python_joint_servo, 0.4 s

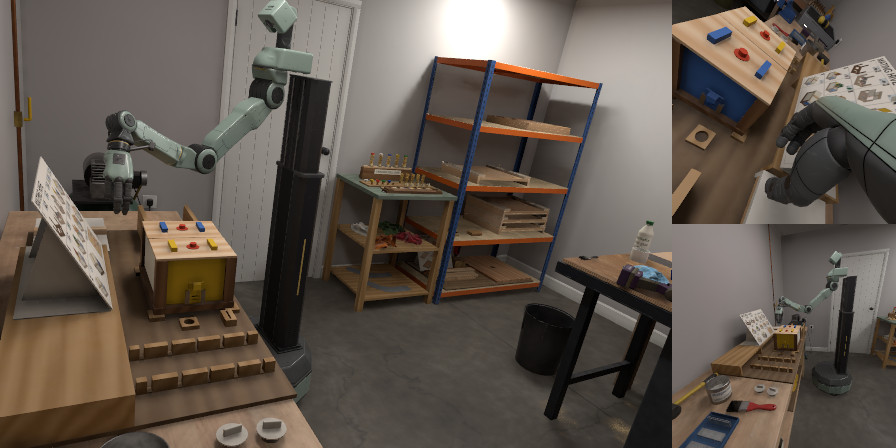R joints -20 45 73 28 -96 -51, 690 331 196, 5 -5 -100, 19 98 -4, 47, tips 20 24 149, 31 89 150, 8 90 150, -13 48 80. Torso joints 726. Base. Camera 977 1868 679, -56 -78 -29, -83 54 15
arm.servo_j([-0.352, 0.788, 1.281, 0.485, -1.668, -0.896])
arm.gripper.move(0.047)
arm.move_thumb(0.020, 0.024, 0.149)
arm.move_index(0.031, 0.089, 0.150)
arm.move_middle(0.008, 0.090, 0.150)
arm.move_ring(-0.013, 0.048, 0.080)
torso.move(0.726)
base.move(0.000, 0.000, 0.000)

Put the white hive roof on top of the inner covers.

arm.servo_j([-0.222, 0.826, 1.101, 0.520, -1.556, -1.140])
arm.gripper.move(0.041)
arm.move_thumb(0.020, 0.024, 0.148)
arm.move_index(0.031, 0.086, 0.150)
arm.move_middle(0.008, 0.087, 0.150)
arm.move_ring(-0.013, 0.049, 0.080)
base.move(0.000, 0.000, -0.001)
